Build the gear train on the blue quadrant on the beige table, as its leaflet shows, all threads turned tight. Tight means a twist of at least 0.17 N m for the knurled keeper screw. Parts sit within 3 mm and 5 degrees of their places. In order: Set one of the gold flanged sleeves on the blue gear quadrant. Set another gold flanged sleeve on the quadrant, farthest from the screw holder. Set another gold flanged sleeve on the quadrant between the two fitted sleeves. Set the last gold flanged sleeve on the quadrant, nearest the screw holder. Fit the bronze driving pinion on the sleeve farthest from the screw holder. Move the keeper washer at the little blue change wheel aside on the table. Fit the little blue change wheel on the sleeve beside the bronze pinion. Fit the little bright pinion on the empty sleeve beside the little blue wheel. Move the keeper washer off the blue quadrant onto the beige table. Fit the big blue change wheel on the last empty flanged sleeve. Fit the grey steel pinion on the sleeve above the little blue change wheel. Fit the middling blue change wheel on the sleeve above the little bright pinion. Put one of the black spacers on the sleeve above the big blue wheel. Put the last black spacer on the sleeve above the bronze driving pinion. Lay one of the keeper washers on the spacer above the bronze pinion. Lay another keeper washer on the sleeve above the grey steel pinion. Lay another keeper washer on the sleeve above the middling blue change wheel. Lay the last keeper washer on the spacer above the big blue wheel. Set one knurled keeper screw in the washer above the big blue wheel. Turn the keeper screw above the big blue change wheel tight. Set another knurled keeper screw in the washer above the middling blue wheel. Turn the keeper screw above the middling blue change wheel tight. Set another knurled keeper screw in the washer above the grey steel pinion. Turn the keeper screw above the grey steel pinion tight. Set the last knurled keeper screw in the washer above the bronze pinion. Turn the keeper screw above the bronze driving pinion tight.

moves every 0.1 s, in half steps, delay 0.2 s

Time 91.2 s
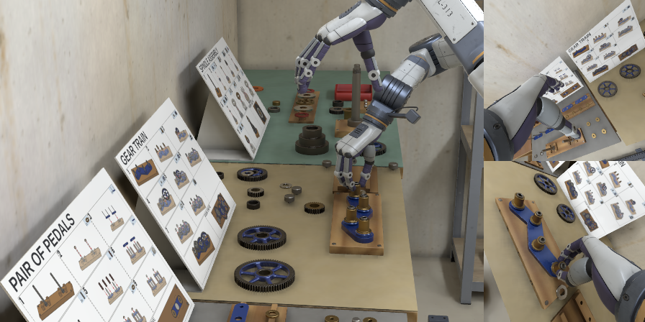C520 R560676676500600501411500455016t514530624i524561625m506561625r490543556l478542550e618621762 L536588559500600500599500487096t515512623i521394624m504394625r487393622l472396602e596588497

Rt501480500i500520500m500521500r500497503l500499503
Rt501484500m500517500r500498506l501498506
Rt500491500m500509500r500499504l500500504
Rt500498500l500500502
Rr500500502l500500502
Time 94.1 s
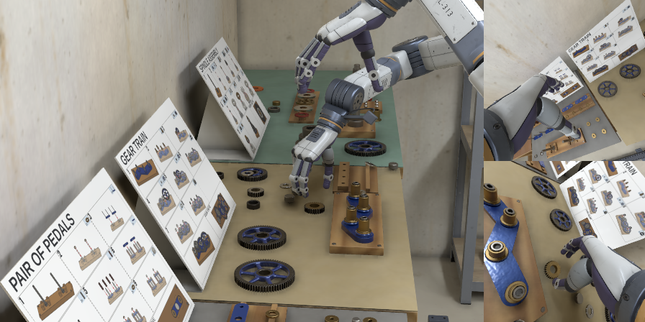C520 R536678676500600500421500438057t515511625i524582625m506583626r490540566l478539560e606621756 L536588559500600500599500487096t515512623i521394624m504394625r487393622l472396602e596588497

R498544501
R500538500
R500526500
hold
hold
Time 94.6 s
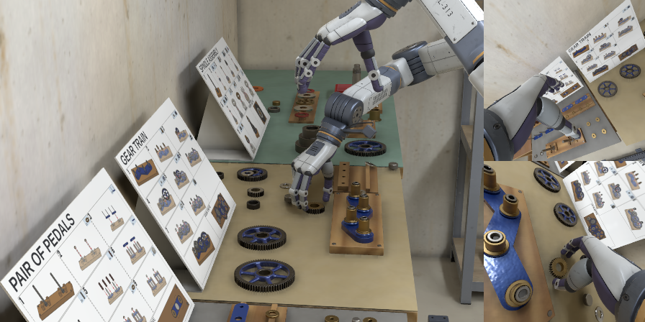C520 R536687676500600500421500438057t515511625i524582625m506583626r490540566l478539560e606625754 L536588559500600500599500487096t515512623i521394624m504394625r487393622l472396602e596588497

R500500500
hold
hold
Rt500512500i500488500m500488500
hold
Rt500511500i500489500m500489500
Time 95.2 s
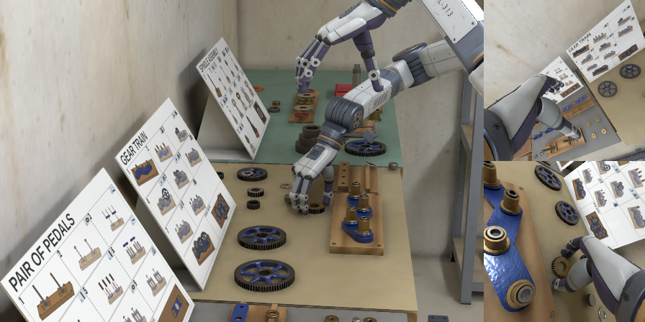C520 R536689676500600500421500438056t515511625i524582625m506582626r490540566l478539560e606625754 L536588559500600500599500487096t515512623i521394624m504394625r487393622l472396602e596588497

Rt500498500m500498500
Rt501507498i499497499m500496498r500500499l500500499
Rt501517496i499495498m500493497r500500497l501500497
Rt502524494i498492498m500491497
Rt501521495r500500497l501501497
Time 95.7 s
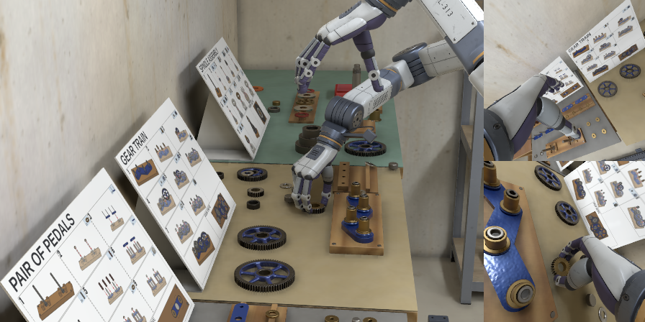C520 R536689676500600500421500438037t515519624i524571625m506571625r490540565l478539559e606625754 L536588559500600500599500487096t515512623i521394624m504394625r487393622l472396602e596588497

R500490500t501521495i499489498m500489497r500500497l501501497
R500476500r500500497
R502454493r500500497l500500498
R509432479500504500500e488476502
R520424456500510500500r500501497l500500498e476480494
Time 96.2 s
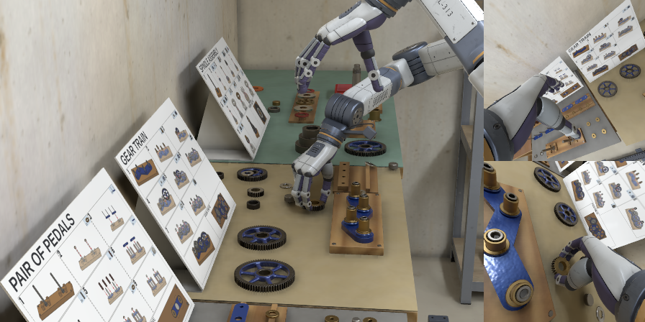C520 R536686676500600500421500438035t515521624i524571625m506572625r490540560l479540554e606625755 L536588559500600500599500487096t515512623i521394624m504394625r487393622l472396602e596588497

R532432430500516500500
R540450408500520500500
R543464398500522500500r499501499l500501499
R546474395500524500500
R546480395499524498500
